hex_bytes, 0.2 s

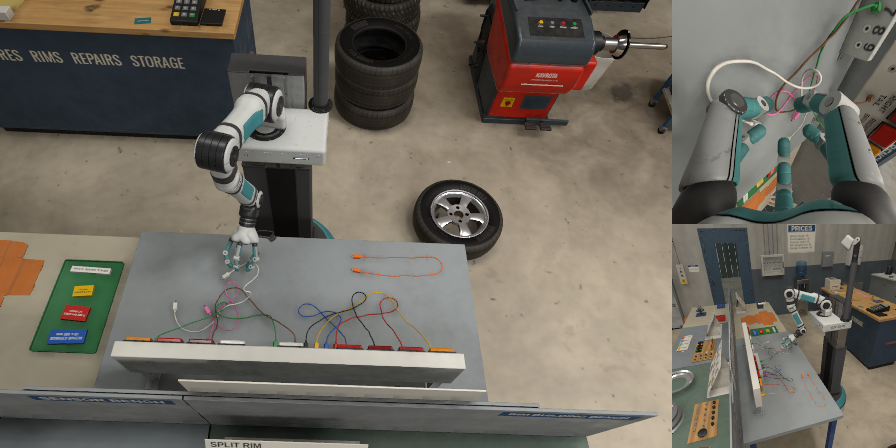R -292 1466 765, -16 67 -73, -70 -60 -40, 50, tips 0 -33 147, 31 -10 146, 20 27 146, -19 26 147, -31 -10 146. Base. Camera 2393, 3 84 54, 100 -4 0

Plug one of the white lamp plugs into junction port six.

76A8737ED7276EC935AE0800800800800800800800800800800800800800800800800800800
